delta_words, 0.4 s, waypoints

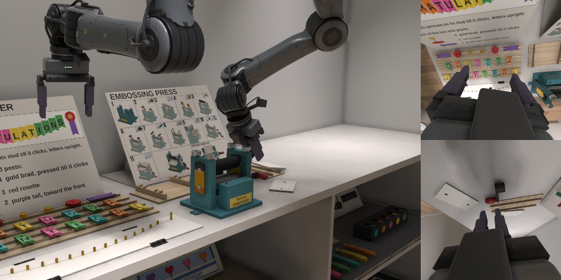R 137 328 1405, 37 85 36, -71 1 70, 20. L -337 160 1119, -7 99 7, 88 3 46, 94. Base. Camera 413, 0 20 98, 100 -1 0

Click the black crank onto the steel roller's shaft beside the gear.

R left 2 down 25 away 30 tipaway 7 tipright 7 L right 0 tipaway 0 B500500500
